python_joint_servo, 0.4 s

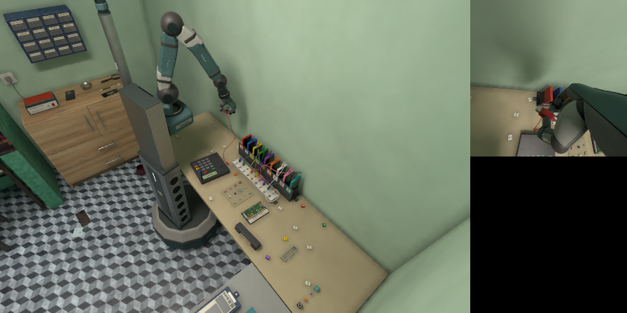R joints 35 7 144 15 13, 325 -159 334, -23 33 -92, 63 -67 -40, 1, tips 19 36 105, 18 61 107, 6 45 63. Torso joints 806. Base. Camera -541 -1028 1249, 51 46 -73, 68 -73 1
arm.servo_j([0.614, 0.122, 2.520, 0.257, 0.232])
arm.gripper.move(0.001)
arm.move_thumb(0.019, 0.036, 0.105)
arm.move_index(0.018, 0.061, 0.107)
arm.move_middle(0.006, 0.045, 0.063)
torso.move(0.806)
base.move(0.000, 0.000, 0.000)

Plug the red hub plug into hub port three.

arm.servo_j([0.663, -0.085, 2.474, 0.495, 0.209])
arm.gripper.move(0.000)
arm.move_thumb(0.021, 0.056, 0.093)
arm.move_index(0.023, 0.039, 0.092)
arm.move_middle(0.007, 0.045, 0.063)
